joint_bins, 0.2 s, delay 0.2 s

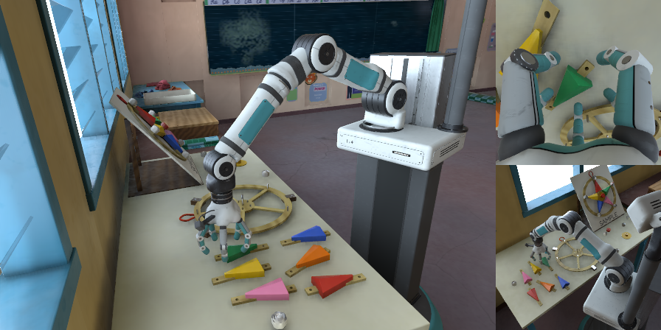R joints 9 57 78 0 44 118, 688 -102 45, 1 0 -100, -61 -80 0, 95, tips 0 -55 147, 53 -17 147, 33 45 147, -33 44 147, -52 -17 147. Torso joints 705. Base. Camera 1126 566 610, -58 -72 -37, -77 64 -5

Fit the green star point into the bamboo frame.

128 127 129 128 128 128 154 128 128 128 128 128 128 128 128 128 128 128 128 128 128 128 128 128 128 128
